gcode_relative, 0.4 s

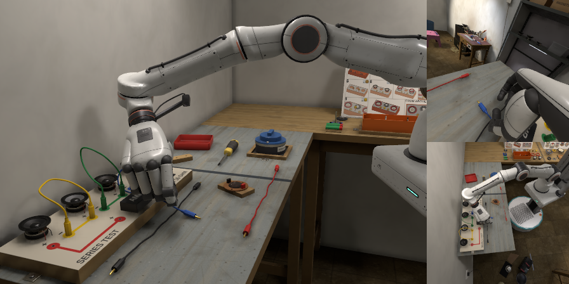R 703 49 842, -24 7 -97, -5 100 8, 10, tips 24 44 154, 25 90 156, 9 61 105, -14 57 94, -30 55 85. Base. Camera 641 865 1232, -4 -96 -29, -100 4 -2

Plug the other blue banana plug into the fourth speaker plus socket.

G91 G1 X-23.1 Y-3.3 Z-21.4 A-0.7 B-0.5 C-9.6 S10.4
